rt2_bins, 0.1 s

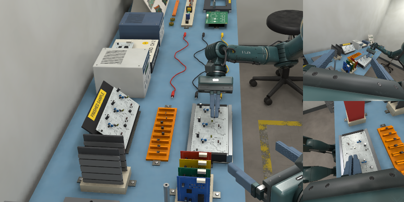R 387 -170 83, 5 69 -72, 100 -8 0, 2. L 335 330 320, 55 -83 -7, -83 -55 0, 110. Base. Camera 467 989 881, 9 -84 -54, -100 -7 -5

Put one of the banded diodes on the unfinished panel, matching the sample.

0 126 129 123 128 128 128 255 128 128 128 128 128 128 0 128 128 128
